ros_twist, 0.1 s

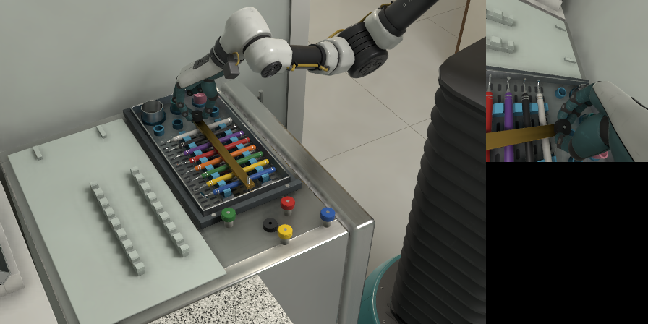R 505 -457 54, 2 0 -100, 70 -71 1, 17, tips 14 31 124, 24 62 125, 7 64 125, -10 43 56, -22 42 51. Base. Camera 1115 472 901, -46 -59 -67, -78 63 -1

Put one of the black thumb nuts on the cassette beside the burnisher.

twist: {linear: {x: 0.003, y: -0.001, z: -0.002}, angular: {x: 0.02, y: 0.02, z: -2.04}}
gripper: {position: 0.003}
thumb: {thumb_x: 0.000, thumb_y: 0.000, thumb_z: 0.000}
index: {index_x: 0.000, index_y: 0.000, index_z: 0.000}
middle: {middle_x: 0.000, middle_y: 0.000, middle_z: 0.000}
ring: {ring_x: 0.000, ring_y: 0.000, ring_z: 0.000}
little: {little_x: 0.000, little_y: 0.000, little_z: 0.000}
cmd_vel: {linear: {x: 0.000, y: 0.000}, angular: {z: 0.00}}
